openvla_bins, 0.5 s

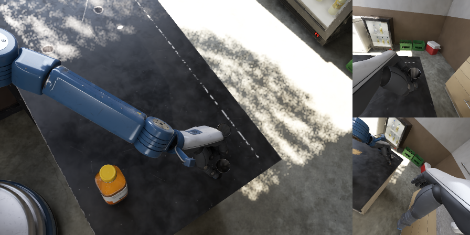R 7 405 616, -12 41 90, 83 -46 32, 136, tips 21 -15 175, 30 148 177, 6 149 178, -18 150 173, -40 147 146. L 131 158 963, 37 74 57, -69 63 -36, 4, tips 22 -49 177, 22 -83 178, 9 -65 89, -14 -60 79, -31 -60 72. Camera 987, 11 -41 -90

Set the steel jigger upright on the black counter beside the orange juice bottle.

128 128 128 128 128 128 255 128 128 128 128 128 128 128 128 128 128 128 128 128 128 128 66 79 103 125 138 148 0 128 128 128 128 128 128 128 128 128 128 128 128 128 128 128
